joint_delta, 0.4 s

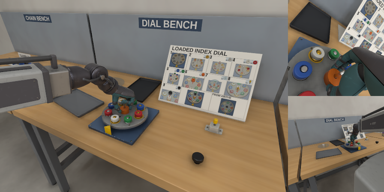R joints 17 82 38 -2 -45 4, 648 -177 64, 0 0 -100, 94 -34 0, 34, tips 15 22 122, 24 71 123, 7 72 123, -8 29 64, -17 31 57. Torso joints 618. Base. Camera 138 -590 494, 74 45 -50, 50 -86 -3

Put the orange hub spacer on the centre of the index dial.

R500501500500498499499t500499500i500501500m500501500r500500501l501500500 B500500500
